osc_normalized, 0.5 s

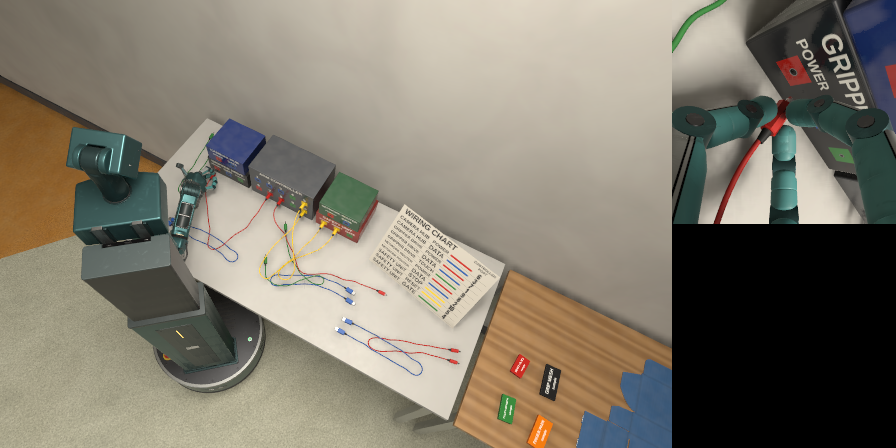R 487 -159 852, 63 -54 -56, -35 -84 42, 11, tips 0 -15 152, 9 5 150, -13 8 152. Base. Camera -630 -333 2449, 44 -17 -88, -21 -97 8

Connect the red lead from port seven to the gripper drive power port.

[0.053, 0.038, -0.013, 0.007, -0.001, 0.015, 1.00, 0.000, 0.000, 0.000, 0.000, 0.000, 0.000, 0.000, 0.000, 0.000, 0.000, 0.000, 0.000]
